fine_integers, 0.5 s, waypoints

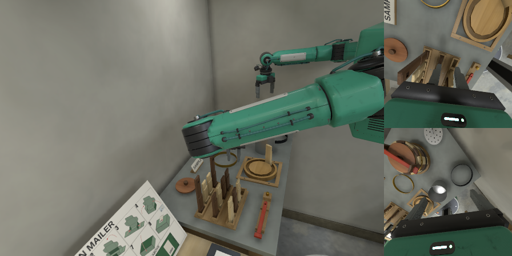R 662 -347 342, 0 -1 -100, -22 -97 1, 110. L 537 145 183, 0 0 -100, -87 -49 0, 34. Base. Camera 26 809 770, 69 -58 -44, -68 -72 -11
66196,-34724,34189,31135,-3532,40,11000,53678,14529,18339,27065,-15927,36,3376,0,0,0

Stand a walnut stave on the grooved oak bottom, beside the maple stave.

66225,-34690,34186,31129,-3532,41,11000,54398,19095,16789,25759,-17893,56,3376,-3,-8,-2
